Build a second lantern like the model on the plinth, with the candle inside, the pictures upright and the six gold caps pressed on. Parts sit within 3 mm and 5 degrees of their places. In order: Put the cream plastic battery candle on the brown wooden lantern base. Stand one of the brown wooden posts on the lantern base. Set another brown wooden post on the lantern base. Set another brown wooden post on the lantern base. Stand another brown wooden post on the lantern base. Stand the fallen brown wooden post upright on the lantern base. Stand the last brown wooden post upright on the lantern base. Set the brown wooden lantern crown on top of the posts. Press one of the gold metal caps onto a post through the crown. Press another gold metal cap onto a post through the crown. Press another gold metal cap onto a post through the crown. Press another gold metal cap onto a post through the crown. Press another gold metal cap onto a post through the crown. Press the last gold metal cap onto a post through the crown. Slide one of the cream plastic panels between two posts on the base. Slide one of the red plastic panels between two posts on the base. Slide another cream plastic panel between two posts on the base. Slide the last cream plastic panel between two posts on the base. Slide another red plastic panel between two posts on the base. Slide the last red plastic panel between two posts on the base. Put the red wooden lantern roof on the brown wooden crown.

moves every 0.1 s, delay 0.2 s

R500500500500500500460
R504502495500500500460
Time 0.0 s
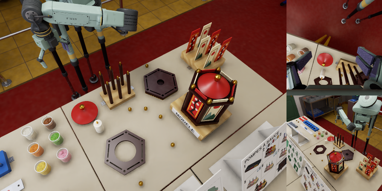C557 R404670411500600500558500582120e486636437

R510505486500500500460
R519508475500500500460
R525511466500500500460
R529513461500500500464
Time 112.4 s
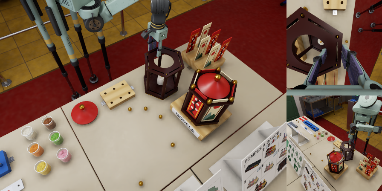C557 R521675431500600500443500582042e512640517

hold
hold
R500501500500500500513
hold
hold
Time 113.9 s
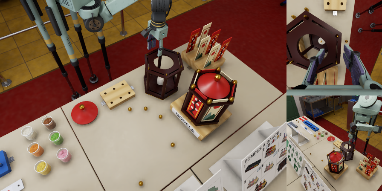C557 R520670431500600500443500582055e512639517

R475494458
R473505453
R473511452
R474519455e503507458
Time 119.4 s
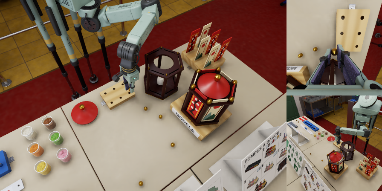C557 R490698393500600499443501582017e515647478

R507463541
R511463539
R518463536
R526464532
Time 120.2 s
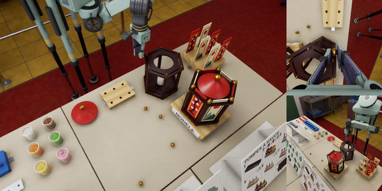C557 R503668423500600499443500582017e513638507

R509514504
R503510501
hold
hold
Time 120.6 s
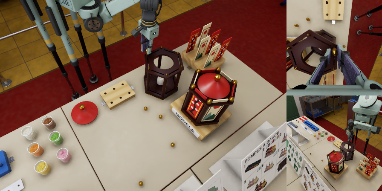C557 R510669426500600500443500582017e513639511

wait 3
R500505499
R501511498
R501514498
R500514499
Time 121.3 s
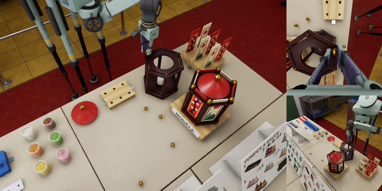C557 R510670426500600500443500582017e513640511

R500512500
R500511500
hold
R501509500
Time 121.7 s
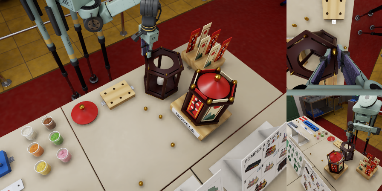C557 R510674426500600499443501582017e514642511

R501502500
R501496500
R501495500
hold
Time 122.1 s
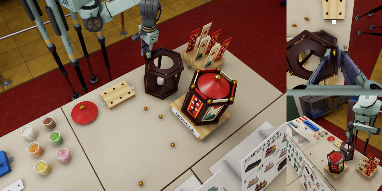C557 R510674426500600500443500582017e514642512

hold
R500499500
hold
hold
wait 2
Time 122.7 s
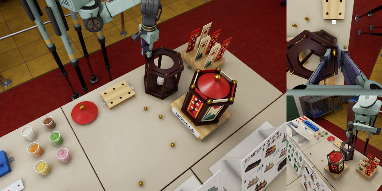C557 R511673426500600500443500582016e514642511

hold
R500501500
R500503500
hold
R500501500
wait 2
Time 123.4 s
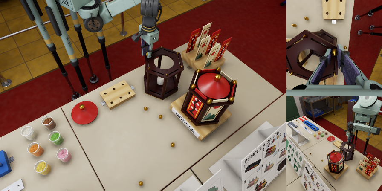C557 R511674426500600500443500582016e514642511

R500500500500500500517
hold
hold
hold
hold
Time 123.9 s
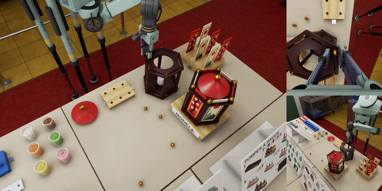C557 R510674426500600500443500582027e514642511

hold
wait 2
R500488500
R498478499
R488476491
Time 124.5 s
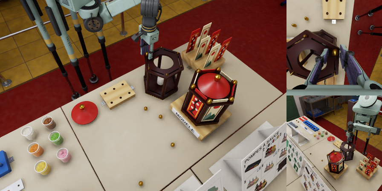C557 R511674426500600500443500582034e514642511

R478483482
R472499472
R472515466
R483528462
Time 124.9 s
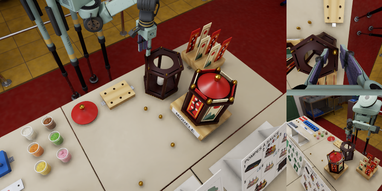C557 R506666422500600500443500582034e513637506

R495534460
R505537462
R510538463499499500500
R513538463
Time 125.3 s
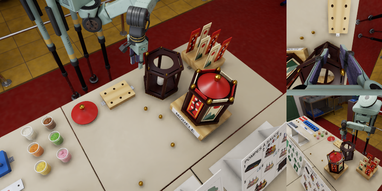C557 R499675407500600501443499582034e514638493

R514538463
R515538463
R515539464
R514539466
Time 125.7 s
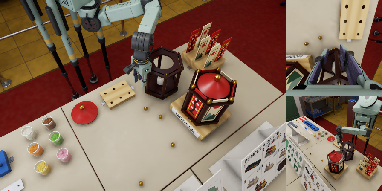C557 R503691392499600501442499582034e515645480

R511538471
R508534482
R504527493
R502516499
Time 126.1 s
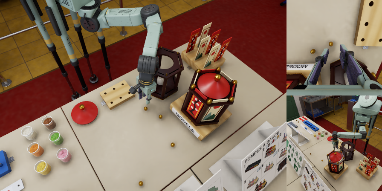C557 R508707378499600501442499582034e515654467

hold
hold
hold
hold
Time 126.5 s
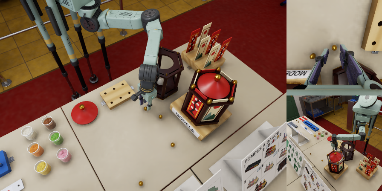C557 R509714376500600500442500582034e515658466

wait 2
Re498492499
Re496484500
Re493476500
Re492475499
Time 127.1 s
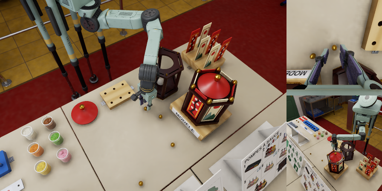C557 R509714376500600500442500582034e515657466

hold
hold
hold
R500508499
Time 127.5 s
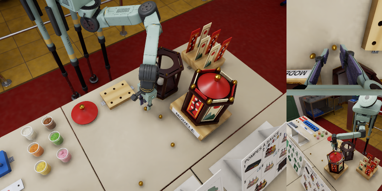C557 R509714376500600500442500582034e513648466

R500516499
R500521499
R500519500
R499511500
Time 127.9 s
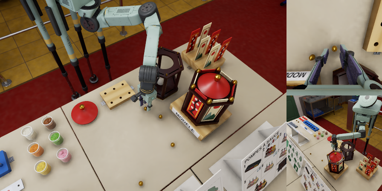C557 R509717375500600500442500582034e513650466

hold
R501500500
hold
hold
hold
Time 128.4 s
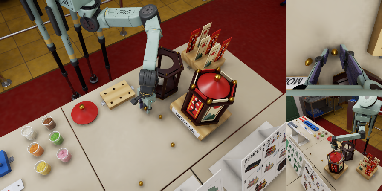C557 R509722375500600500442500582034e514652465

hold
hold
hold
R500500500500500500466
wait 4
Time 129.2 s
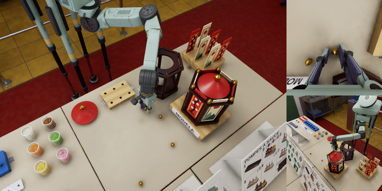C557 R509722375500600500442500582026e514652466

hold
R500494500e498493500
R500484500
R500470503
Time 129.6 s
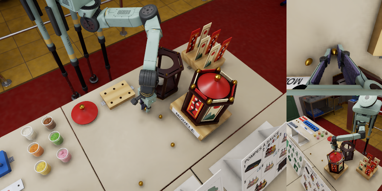C557 R509722375500600500442500582017e514652466

R500459507e498488508
R501452510e500490510
R501450513e499488511
R502449515501500500500e500492510
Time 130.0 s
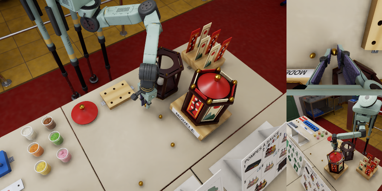C557 R509711377500600499442501582017e513647467

R501450515e499491509
R502451515
R502450516
R502452520
